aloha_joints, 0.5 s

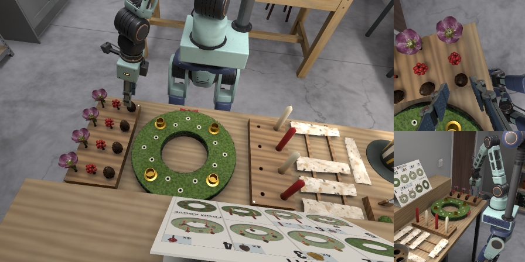R joints 15 18 -21 131 -7 26 61, 323 -249 90, 0 -19 -98, -100 -1 0, 46. Torso joints 425. Base. Camera 853 7 716, -56 0 -83, -11 99 7
[0.256, 0.308, -0.365, 2.292, -0.118, 0.449, 1.069, 0.33, 0.425, 0.000, 0.000, 0.000]

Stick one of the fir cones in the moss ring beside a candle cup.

[0.264, 0.337, -0.368, 2.300, -0.119, 0.407, 1.066, 0.33, 0.425, 0.000, 0.000, 0.000]
